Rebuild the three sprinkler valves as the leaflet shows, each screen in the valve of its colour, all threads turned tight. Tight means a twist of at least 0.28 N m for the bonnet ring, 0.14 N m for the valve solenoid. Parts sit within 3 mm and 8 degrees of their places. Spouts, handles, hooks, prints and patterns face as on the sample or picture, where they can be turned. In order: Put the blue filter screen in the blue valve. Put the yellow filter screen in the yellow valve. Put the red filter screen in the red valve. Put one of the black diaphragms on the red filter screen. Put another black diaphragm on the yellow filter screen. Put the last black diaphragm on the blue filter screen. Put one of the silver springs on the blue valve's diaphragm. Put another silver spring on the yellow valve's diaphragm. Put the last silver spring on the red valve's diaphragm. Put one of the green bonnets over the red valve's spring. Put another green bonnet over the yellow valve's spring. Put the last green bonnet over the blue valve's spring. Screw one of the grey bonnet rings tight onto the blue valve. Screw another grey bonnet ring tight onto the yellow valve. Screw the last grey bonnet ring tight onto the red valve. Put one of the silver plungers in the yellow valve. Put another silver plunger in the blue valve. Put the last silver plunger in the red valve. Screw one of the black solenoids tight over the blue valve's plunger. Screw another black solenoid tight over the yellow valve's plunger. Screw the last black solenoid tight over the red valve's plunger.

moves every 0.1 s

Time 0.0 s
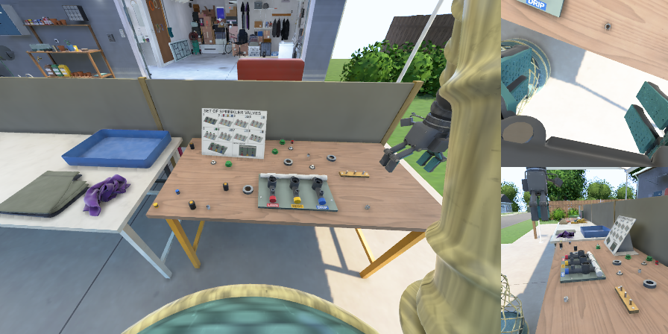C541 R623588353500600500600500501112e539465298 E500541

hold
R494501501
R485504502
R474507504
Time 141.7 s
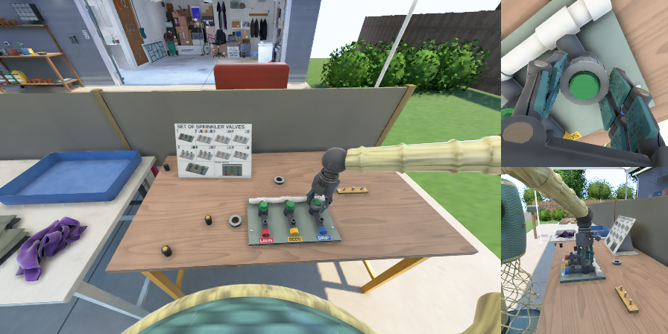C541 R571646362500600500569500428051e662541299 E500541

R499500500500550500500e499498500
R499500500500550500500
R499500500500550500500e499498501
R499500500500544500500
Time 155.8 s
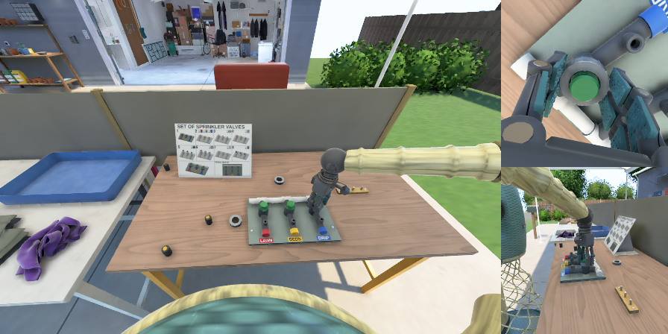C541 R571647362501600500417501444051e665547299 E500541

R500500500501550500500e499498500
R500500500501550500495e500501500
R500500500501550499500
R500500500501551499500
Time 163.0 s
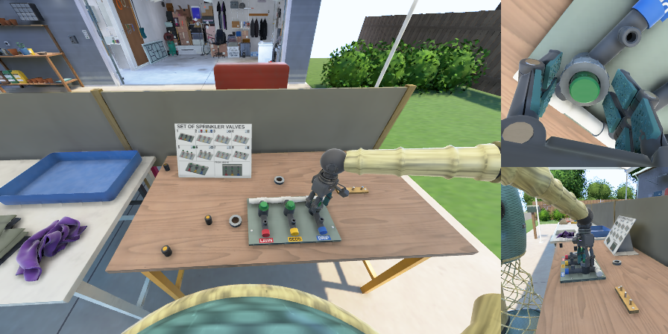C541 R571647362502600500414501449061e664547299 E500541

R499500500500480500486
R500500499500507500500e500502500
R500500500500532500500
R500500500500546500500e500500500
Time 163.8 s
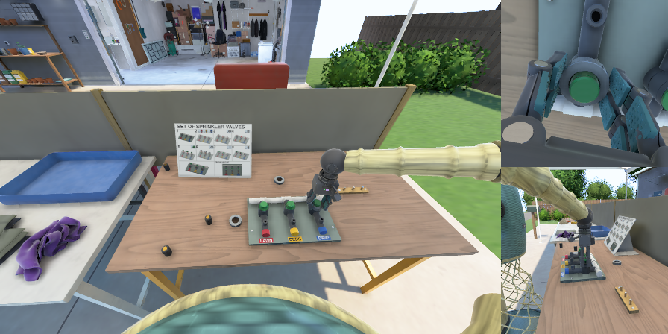C541 R571647362501600500401501517051e664547299 E500541

R500500500500498500500
hold
hold
hold
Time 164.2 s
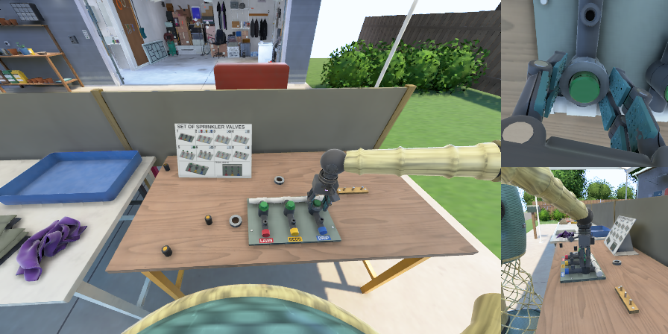C541 R571647362501600500401501516051e664546299 E500541

hold
R500500500500502500492
R500500500500506500500
hold
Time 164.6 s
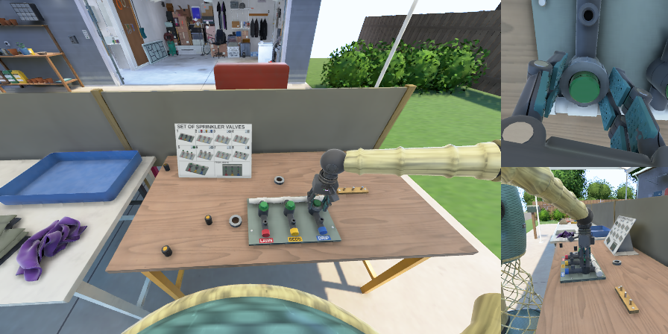C541 R571647362501600500402501520050e664546299 E500541

R500500500500503500500
hold
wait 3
R500500500500508500500e501502499
R500500500500515500500
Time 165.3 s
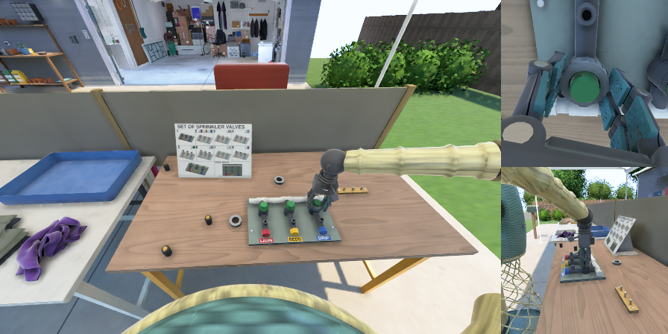C541 R571647362501600500403501524050e664546299 E500541

R500500500500518500500
R500500500500518500500
R500500500500516500500e501502500
R500500500500516500500
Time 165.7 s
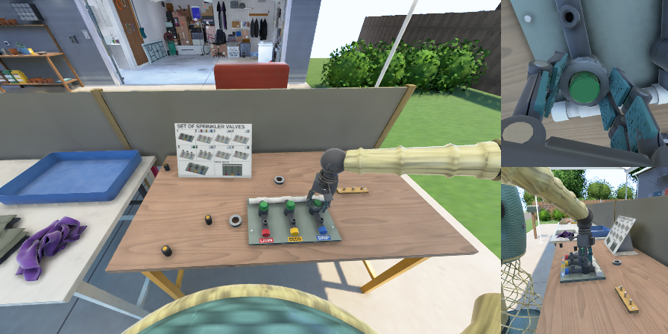C541 R571647362501600499412501547051e664546299 E500541

R500500500501517500500
R500500500500500500500
hold
hold
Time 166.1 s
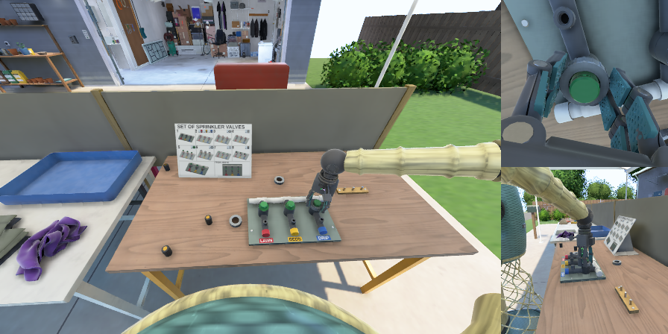C541 R571647362501600500414501552051e664546299 E500541

hold
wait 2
R500500500500505500500
R500500500500510500500
hold
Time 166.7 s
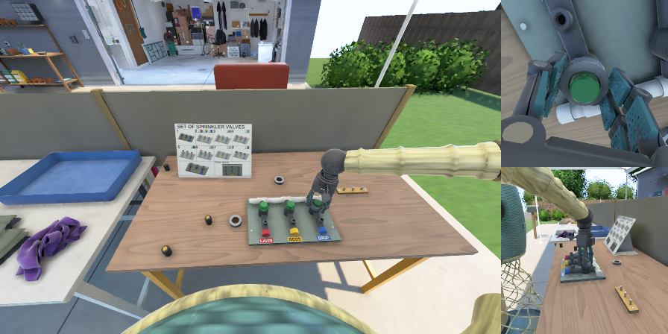C541 R571647362501600500417501556051e664546299 E500541

R499500500500503500500
hold
hold
R500500500500500500500
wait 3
R500500500500500500510
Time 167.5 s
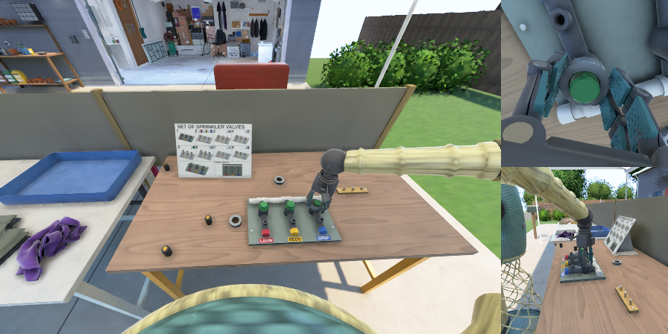C541 R571647362501600500418501557051e664546299 E500541

hold
hold
hold
R499496500500501500500
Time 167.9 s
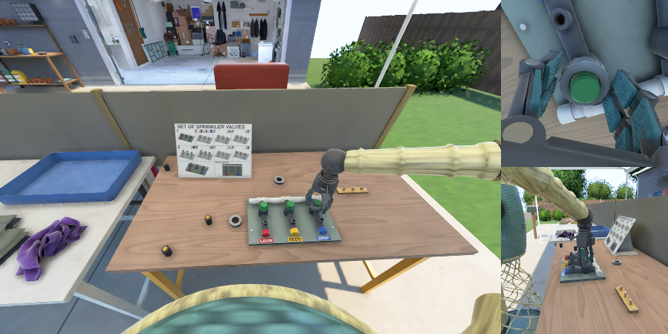C541 R571647362501600500418501557061e664546299 E500541

R499489500500503500500
R497481503500500501516
R493476510500492501500
R487478521500486500500e488489514
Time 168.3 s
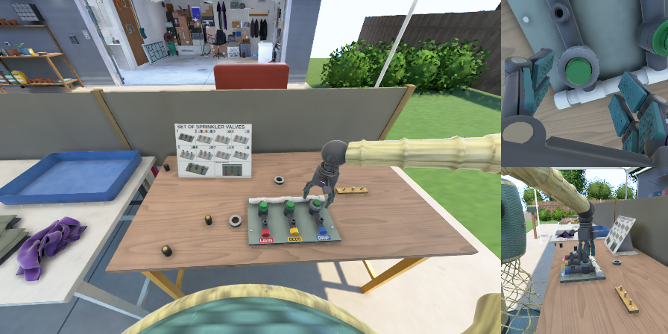C541 R570640364500600500416500554076e663542299 E500541

R480490532500484499500e478490529
R475501540500483500500e472494538
R474507542500483500500e468496541
R474509541500484500500e468499539
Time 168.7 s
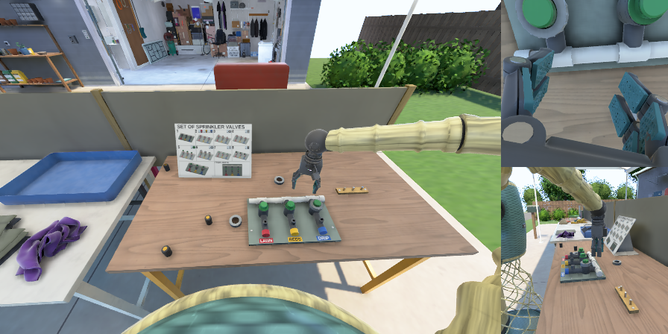C541 R559639382501600499404501529077e651539314 E500541

R474510541500484500500e468503537
R473511542501483501500e468506535
R474513542501483501500e468508533
R475514540501484500500e469511531
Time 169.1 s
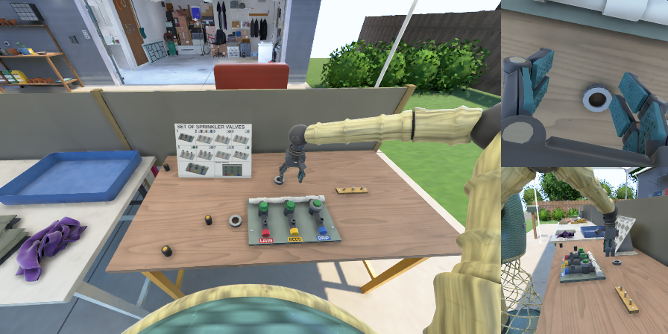C541 R547644400500600499400500504077e637541329 E500541

R477516538501484500500e470515529
R480518533501483500500
R485520524501483500500
R491518515501486500500
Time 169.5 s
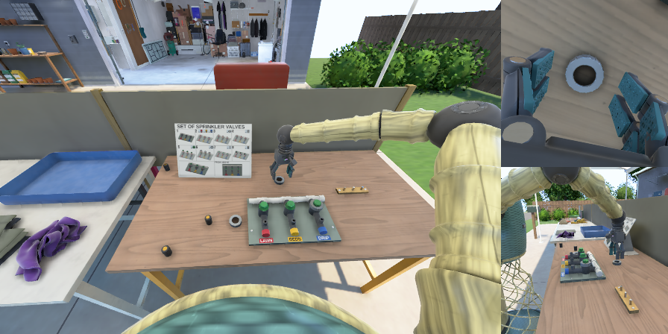C541 R539651411501600499402500482077e625547341 E500541

R497513507
R499508502501498501500
hold
hold
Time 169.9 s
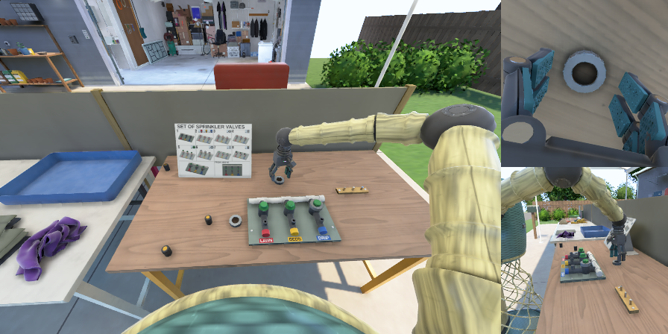C541 R538655413500600499403500475077e623550342 E500541

hold
R500504499
R500509498501500499500
R500512499
R500511500500500500488e500508502
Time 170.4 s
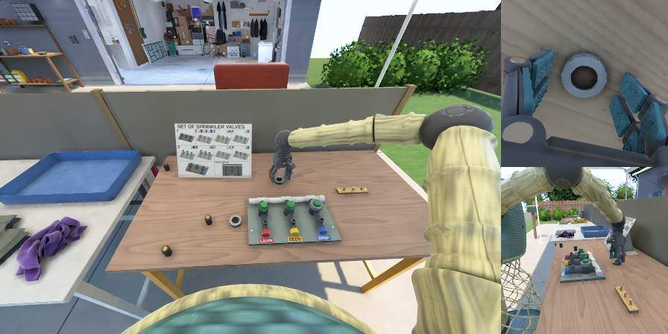C541 R538657413501600500403501475077e622550343 E500541

R500508500
R501506500
R500503500
hold
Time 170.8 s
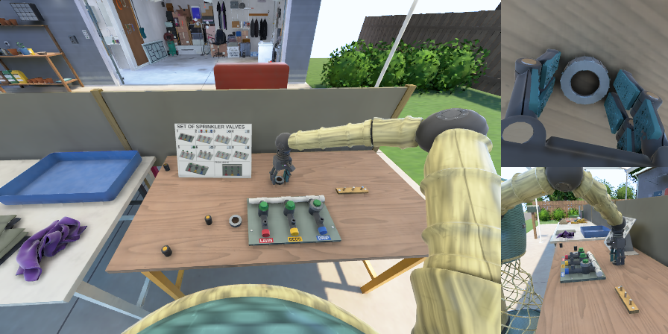C541 R539661413500600500403500475065e623552343 E500541

hold
hold
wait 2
R500500499500500500482
hold
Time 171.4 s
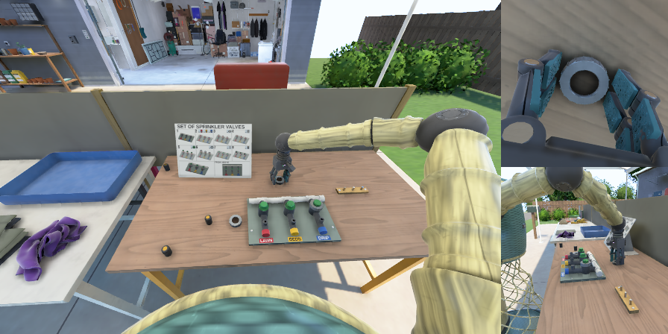C541 R539661413500600500403500475054e623552343 E500541

R500500500
hold
R500495500500497500500
R500486499500492500494
